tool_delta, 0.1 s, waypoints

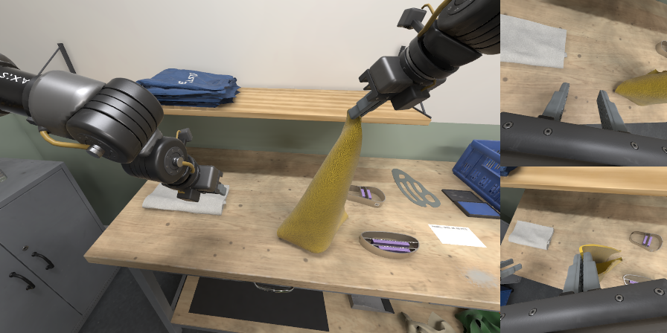R 218 142 401, -23 77 60, 95 4 31, 3. L -94 335 385, 26 79 55, 95 -13 -27, 44. Base. Head 6 34. Camera 712, 0 57 82, 100 0 0

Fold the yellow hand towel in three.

R541495468500506496498 L504492498494511504500 B499500500 E499500
